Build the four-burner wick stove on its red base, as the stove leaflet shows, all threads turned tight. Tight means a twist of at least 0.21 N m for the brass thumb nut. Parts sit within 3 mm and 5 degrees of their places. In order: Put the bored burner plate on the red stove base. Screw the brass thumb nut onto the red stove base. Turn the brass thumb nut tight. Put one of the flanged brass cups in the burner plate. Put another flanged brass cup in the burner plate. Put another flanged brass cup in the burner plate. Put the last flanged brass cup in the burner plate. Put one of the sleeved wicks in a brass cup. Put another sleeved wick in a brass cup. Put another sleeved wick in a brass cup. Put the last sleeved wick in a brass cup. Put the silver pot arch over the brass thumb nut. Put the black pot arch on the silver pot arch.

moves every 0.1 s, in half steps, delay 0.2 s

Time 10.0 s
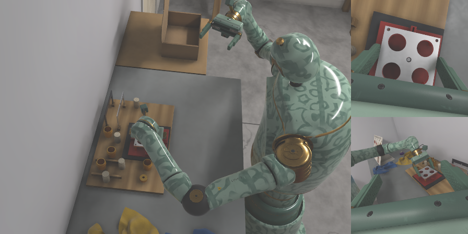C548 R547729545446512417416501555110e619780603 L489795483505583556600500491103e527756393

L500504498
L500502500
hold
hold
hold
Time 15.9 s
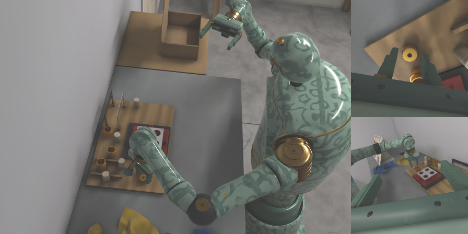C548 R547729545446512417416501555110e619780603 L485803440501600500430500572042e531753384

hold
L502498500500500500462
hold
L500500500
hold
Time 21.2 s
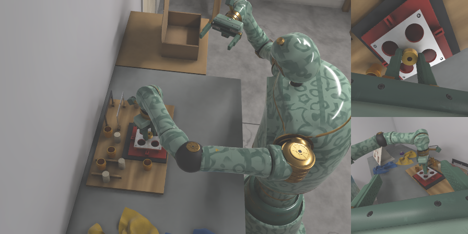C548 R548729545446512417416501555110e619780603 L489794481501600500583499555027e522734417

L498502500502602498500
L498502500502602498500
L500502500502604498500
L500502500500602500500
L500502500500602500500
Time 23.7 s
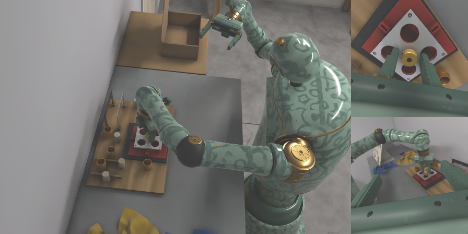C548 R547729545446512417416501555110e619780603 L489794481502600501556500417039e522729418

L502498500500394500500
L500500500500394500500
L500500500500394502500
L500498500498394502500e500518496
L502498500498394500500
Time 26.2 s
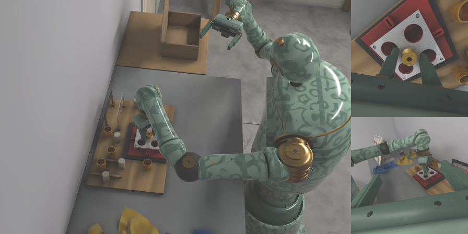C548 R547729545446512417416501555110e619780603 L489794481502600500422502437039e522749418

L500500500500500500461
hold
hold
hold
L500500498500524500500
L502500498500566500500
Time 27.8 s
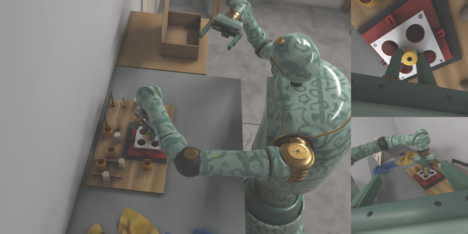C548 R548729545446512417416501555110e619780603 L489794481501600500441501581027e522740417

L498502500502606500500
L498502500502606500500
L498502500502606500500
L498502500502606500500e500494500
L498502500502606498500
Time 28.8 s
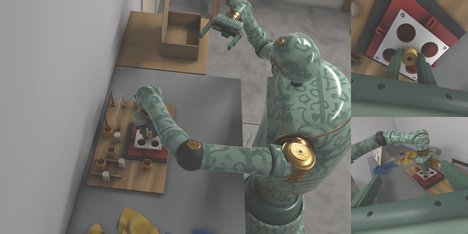C548 R548729545446512417416501555110e619780603 L489794481501600500598499521027e522732417

L502502500500606498500
L502502500500604498500
L502502500500606498500
L502502500500606498500
L504502500500606498500
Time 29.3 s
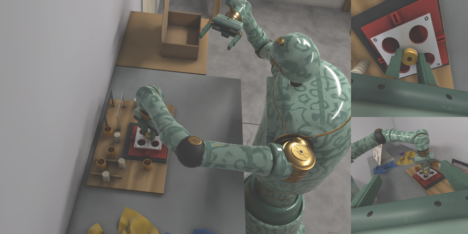C548 R547729545446512417416501555110e619780603 L488794481501600500571500429027e522729418

L504502498500604498500
L504502498500582498500
L504502498500540498500
hold
hold
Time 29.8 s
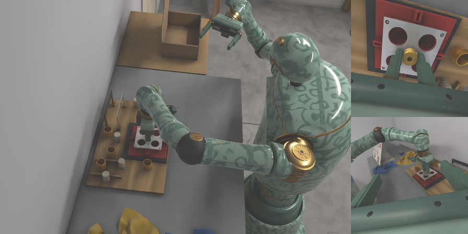C548 R547729545446512417416501555110e619780603 L488794481500600501486501401027e522726418

L504502498500498498512
hold
L502502498
hold
L500498500500492498500e498510500
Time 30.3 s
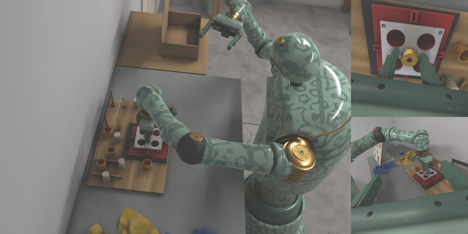C548 R547729545446512417416501555110e619780603 L489794481501600500481501402039e522726419

L502498500500456500500
L500500498498416500500
L502500498498398500500
L502498500500396502500
L500498500500396502500
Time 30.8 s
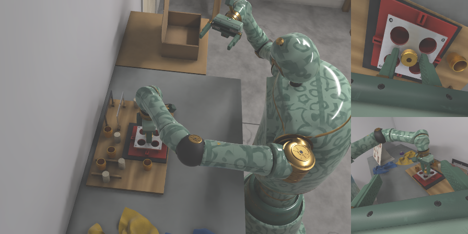C548 R547729545446512417416501555110e619780603 L489794481502600500514500401039e522728418

L500500500500394500500
L500500500500394500500
L502500500498396500500
L502498500498396500500
L502498500500394502500
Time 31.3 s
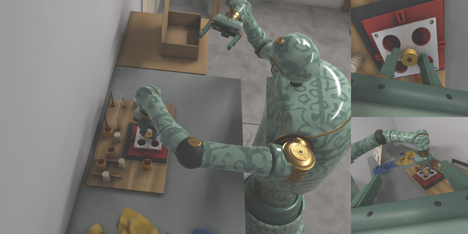C548 R547729545446512417416501555110e619780603 L489794481501600501590499457039e522730418

L500500500500396502500
L500500500500396500500
L500498500498394500500e500518500
L502498500498394500500
L502500500500396502500
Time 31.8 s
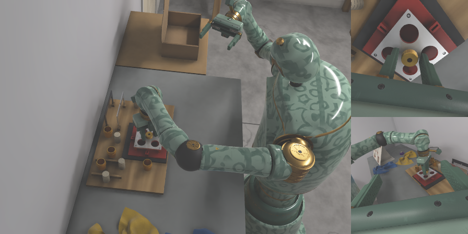C548 R547729545446512417416501555110e619780603 L489794481501600501585498552039e522733417

L500500500500396502500
L500498500500394500500
L500498500498396500500
L502500498498396500500
L502500500500396500500
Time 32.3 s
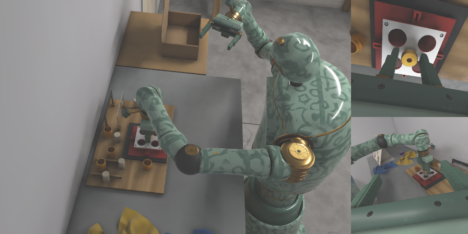C548 R547729545446512417416501555110e619780603 L489794481501600501502499600039e522738417

L500500500500396500500
L500498500498396500500
L502498500498396500500e502524502
L502500500500396500500
L500500500500396500500
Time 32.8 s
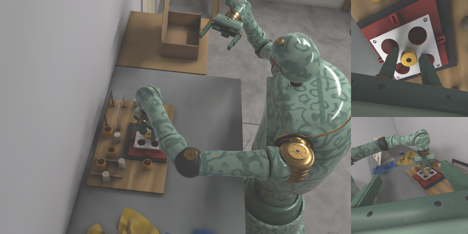C548 R547729545446512417416501555110e619780603 L489794481502600500418501557039e522742417

L500498500498394500500
L502498500498394500500
L502498500500402502500
L500500500500440502500
hold
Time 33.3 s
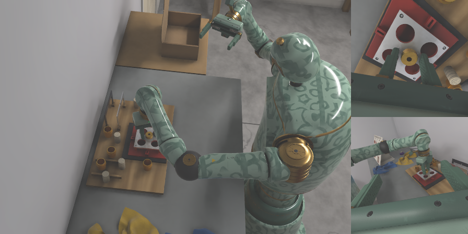C548 R547729545446512417416501555110e619780603 L489794481502600500408502461039e522748418

L500500500500498500500
hold
L502498498500500500461
hold
hold
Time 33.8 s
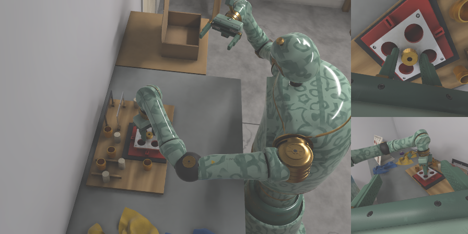C548 R547729545446512417416501555110e619780603 L489794481501600500421501438039e522749418

hold
L500498500500508500500
L500498500500544500500
L500498500500584500500
L500500498500602500500
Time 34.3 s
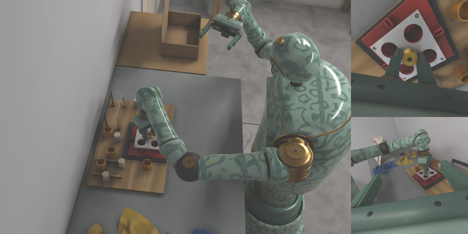C548 R547729545446512417416501555110e619780603 L489794481501600500417501444028e522749418

L500500498500606500500
L500500498500606500500
L500500498500606500500
L500500498500606498500
L500500498500604498500e500488500
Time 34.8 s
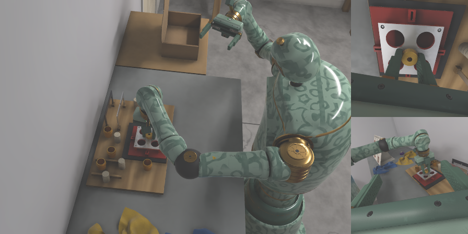C548 R547729545446512417416501555110e619780603 L489794481501600500407501536028e522744417

L500500498500604500500
L498500498500606500500
L498500498500606500500
L498500500500604500500
L498500500500606498500
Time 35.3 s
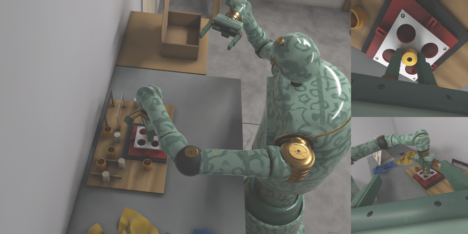C548 R548729545446512417416501555110e619780603 L489794481501600500478500598028e522739417

L498500500502606498500
L498500500502606500500
L500500500502604500500
L500502500502606500500
L500502500502606500500
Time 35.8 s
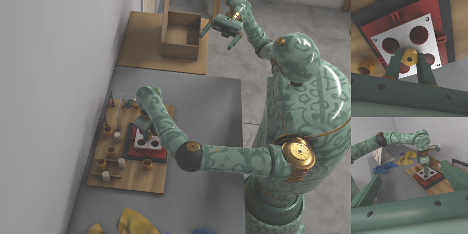C548 R548729545446512417416501555110e619780603 L489794481501600500570499572028e522734417

L500502500502606498500
L500502500502606498500e500498500
L500502500502604498500
L502502500500604498500
L502502500500606498500
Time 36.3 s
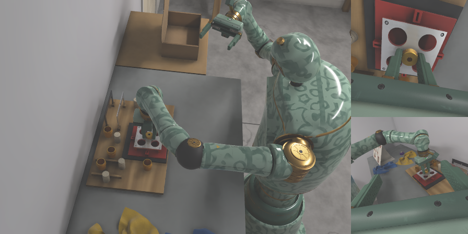C548 R547729545446512417416501555110e619780603 L489794481501600500598499480028e522731418

L502502500500604498500
L502502500500604498500
L502502500500606498500
L502502498500606498500
L502502498500598498500
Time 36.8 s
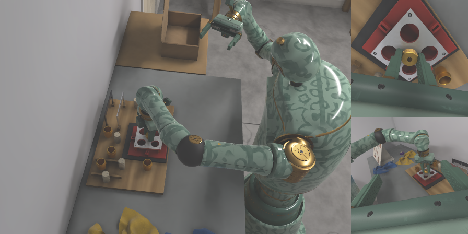C548 R547729545446512417416501555110e619780603 L488794481500600500537500407028e522728418

L502502498500562498500
L502502498500522498500
hold
hold
L502502498500498498512
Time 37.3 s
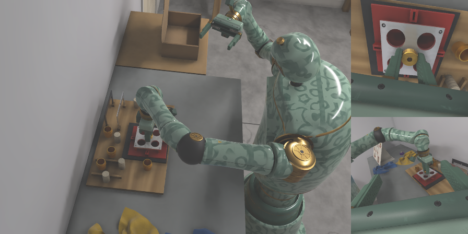C548 R547729545446512417416501555110e619780603 L488794481500600500480501402028e522726419

hold
hold
hold
L502498500500492500500
L502498500500456500500
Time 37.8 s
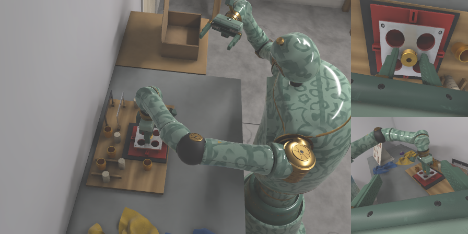C548 R547729545446512417416501555110e619780603 L488795481501600501480501402040e522727419

L502498498498416500500
L500500498498398500500
L500500500500396500500e499514494
L502498500500396502500
L500498500500396502500
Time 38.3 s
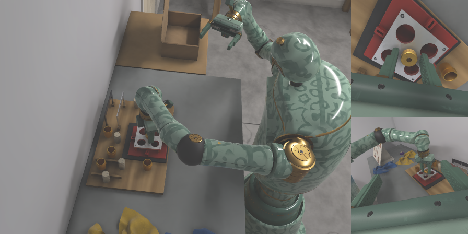C548 R547729545446512417416501555110e619780603 L489795481502600500542499409040e522727419

L502500500500396500500
L502500500500396500500
L500498500498394500500
L500498500498394500500
L502500500500396502500e498516496
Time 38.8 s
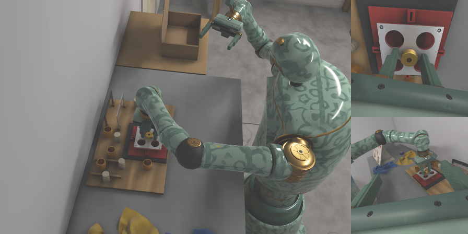C548 R547729545446512417416501555110e619780603 L489795481501600500599499485040e522731418

L500500500500394502500
L500498500500394500500
L500498500498394500500
L502500500498396500500
L502498500500394502500
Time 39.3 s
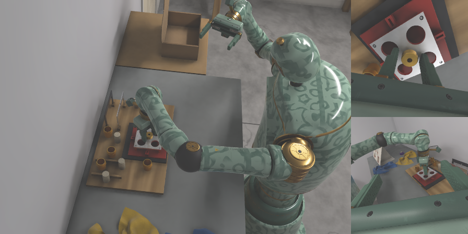C548 R547729545446512417416501555110e619780603 L489795481502600501567499575040e522734417

L502500498500394502500
L500498500498394500500e500522500
L500498500498394500500
L500500500500396500500
L502500500500394500500
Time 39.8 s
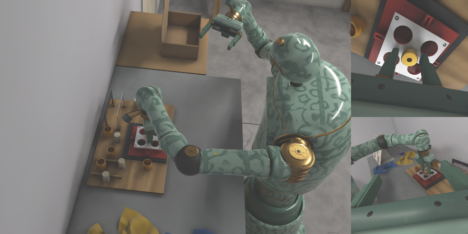C548 R547729545446512417416501555110e619780603 L489794481502600500474500596040e522738417

L502500498500394500500
L500498500498394500500
L500500500498396500500
L500498500500396500500
L502498500500394500500
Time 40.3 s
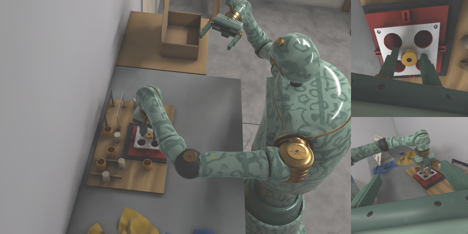C548 R547729545446512417416501555110e619780603 L489795481502600500405501530040e522743417

L502498500500394500500
L502500500498402500500
L500500500498438500500
hold
hold
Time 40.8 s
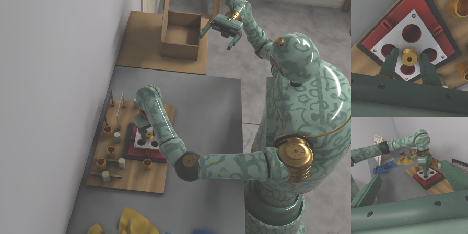C548 R547729545446512417416501555110e619780603 L489794481502600500419501441040e522748418

hold
L502498500500500500461
hold
hold
hold
L500498500502524500500
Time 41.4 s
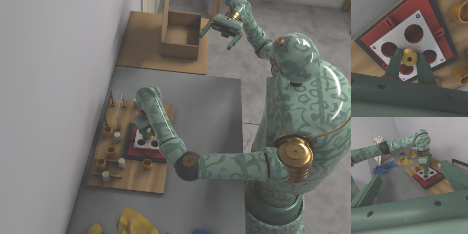C548 R547729545446512417416501555110e619780603 L489795481502600500422501438027e522748418

L500500500502568500500
L500500500502596500500
L500500498502604500500
L500500498502604500500e498488498
L500500498500606500500
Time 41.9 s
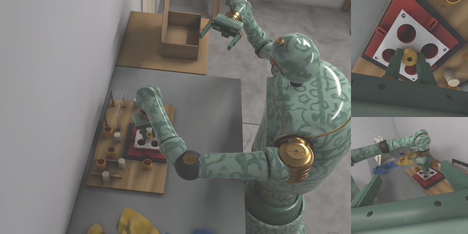C548 R548729545446512417416501555110e619780603 L489795481502600500403502476027e522746418

L500500498500606500500
L500500498500604500500
L500500498500606500500
L500500498500606500500
L498500498500604498500
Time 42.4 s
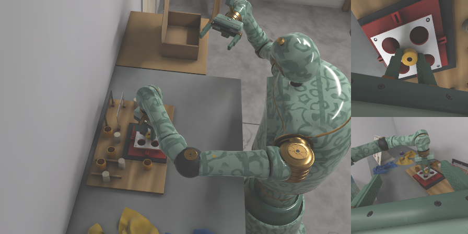C548 R547729545446512417416501555110e619780603 L489794481501600500427501568027e522741417

L498500500500606498500
L498502500502606500500
L498502500502604500500
L498502500502606500500
L500502500502606500500
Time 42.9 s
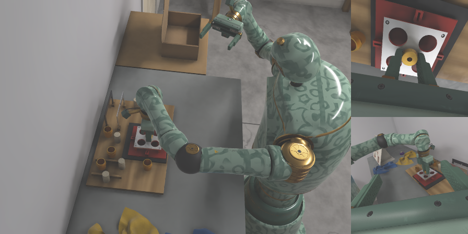C548 R548729545446512417416501555110e619780603 L489794481502600500518500598027e522736417

L500502500502606500500e500496500
L500502500502606500500
L500502500502606498500
L500502500502606498500
L500502500502606498500
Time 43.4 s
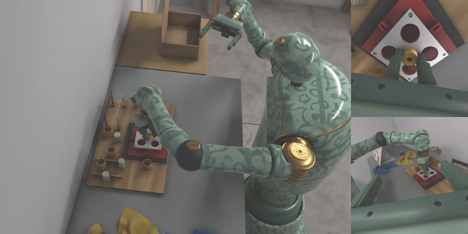C548 R547729545446512417416501555110e619780603 L489794481501600500592499538027e522733417

L502502500500604498500
L502502500500606498500
L502502500500606498500
L502502500500606498500
L502502500500604498500
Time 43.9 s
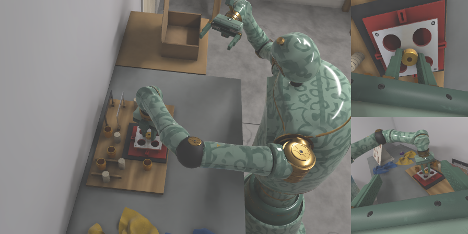C548 R547729545446512417416501555110e619780603 L488794481501600500582500443027e522729418

L502502498500606498500
L502502498500606498500
L502502498500580498500
L502502498500540498500
hold
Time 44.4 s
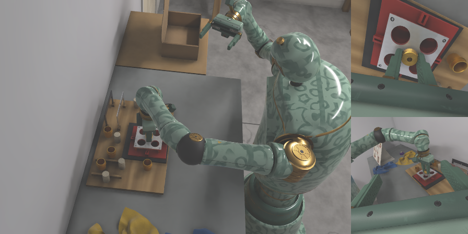C548 R547729545446512417416501555110e619780603 L488794481501600501497501400027e522727419

hold
L502502498500498500512
hold
hold
hold
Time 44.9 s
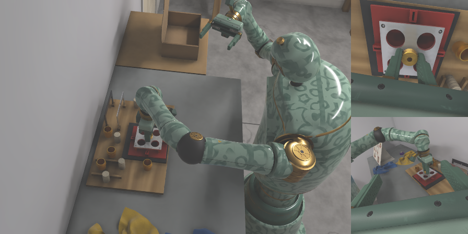C548 R547729545446512417416501555110e619780603 L488794481501600501479501402027e523726419

L502498500500492500500
L502498500500456500500
L500498500500416500500e496514500
L500500498498398500500
L500500498498394500500
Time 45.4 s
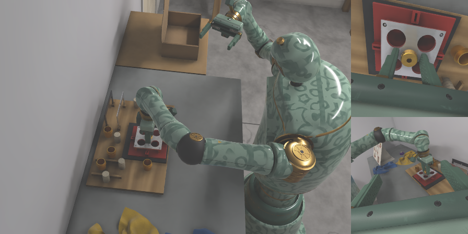C548 R547729545446512417416501555110e619780603 L489795481501600501493501400039e522727419

L502498500500394500500
L502498500500394502500
L502500500500396502500
L500500500500394500500
L500498500500396500500
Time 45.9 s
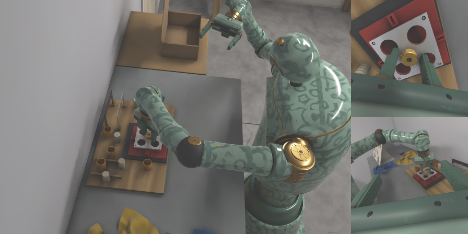C548 R547729545446512417416501555110e619780603 L489795481501600500579499439039e522730418

L500498500498394500500
L502500500498396500500
L502500500500396502500
L502498500500394502500
L500498500498396500500e500518500
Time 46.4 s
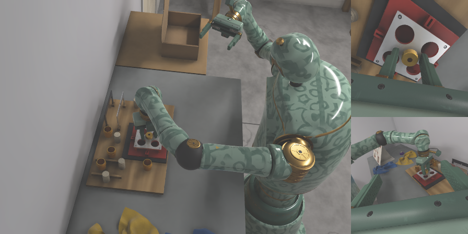C548 R547729545446512417416501555110e619780603 L489795481502600500594498533039e522732418

L500500500498396500500
L500500500500394500500
L502500500500392502500
L502498500498396502500
L500498500498396500500
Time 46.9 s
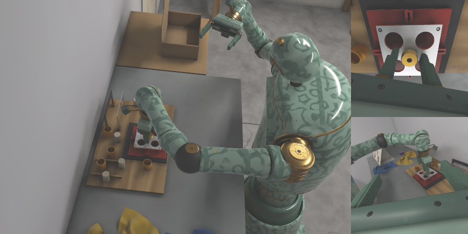C548 R547729545446512417416501555110e619780603 L489795481502600500523499597039e522737417

L500500500500396500500
L502500500500394500500
L502498498500394500500
L500498500500396500500
L500498500498394500500
